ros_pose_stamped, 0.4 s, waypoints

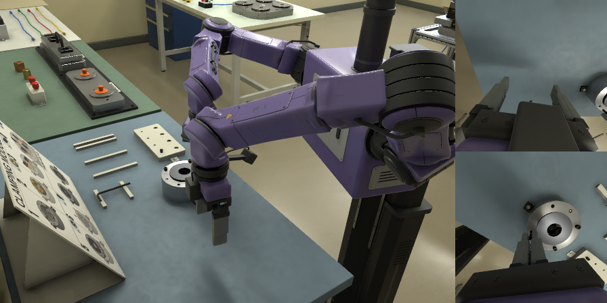R 421 -76 91, 0 0 -100, 92 -40 0, 8. L 458 177 118, 0 0 -100, 13 -99 0, 88. Base. Camera 593 786 680, -22 -82 -53, -97 25 2
right_pose: {position: {x: 0.4209, y: -0.0763, z: 0.0913}, orientation: {x: 0.837, y: 0.547, z: 0.002, w: 0.001}}
right_gripper: {position: 0.0077}
left_pose: {position: {x: 0.4578, y: 0.1767, z: 0.1178}, orientation: {x: 0.998, y: 0.066, z: -0.002, w: 0.001}}
left_gripper: {position: 0.0884}
base: {forward: 0.0000, left: 0.0000, turn_left: 0.000}

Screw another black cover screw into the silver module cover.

right_pose: {position: {x: 0.4211, y: -0.0772, z: 0.0820}, orientation: {x: 0.837, y: 0.547, z: 0.001, w: 0.002}}
right_gripper: {position: 0.0000}
left_pose: {position: {x: 0.4583, y: 0.1766, z: 0.1176}, orientation: {x: 0.998, y: 0.066, z: -0.001, w: 0.002}}
